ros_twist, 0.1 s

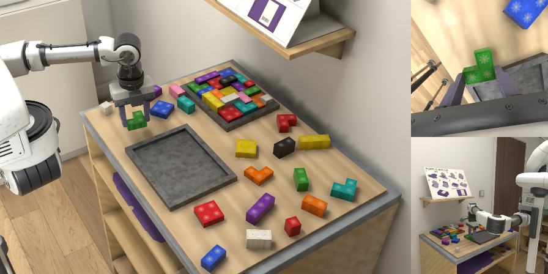R 569 223 83, 0 1 -100, 98 -18 0, 54. Base. Camera 148 -792 953, 41 64 -65, 84 -54 0

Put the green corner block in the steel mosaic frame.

twist: {linear: {x: -0.011, y: -0.037, z: 0.003}, angular: {x: 0.00, y: 0.00, z: -0.67}}
gripper: {position: 0.043}
cmd_vel: {linear: {x: 0.000, y: 0.000}, angular: {z: 0.00}}
